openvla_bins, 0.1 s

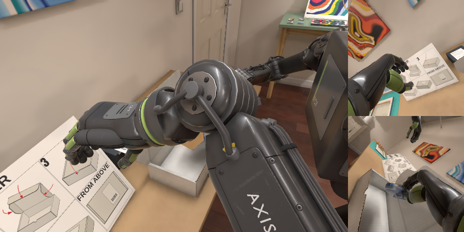R 68 25 731, -57 77 27, -53 -10 -84, 1, tips 15 39 124, 23 56 125, 6 56 125, -10 43 56, -22 42 51. L -107 62 365, -31 68 66, 89 45 -5, 40, tips 15 -19 124, 21 -74 125, 4 -75 126, -12 -75 122, -28 -77 109. Base. Camera 614, -5 -80 -60

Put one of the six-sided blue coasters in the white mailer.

123 136 122 124 127 131 0 128 128 128 128 128 128 128 128 128 128 128 128 128 128 128 128 128 128 128 128 128 108 128 128 128 128 128 128 128 128 128 128 128 128 128 128 128 128 128 128
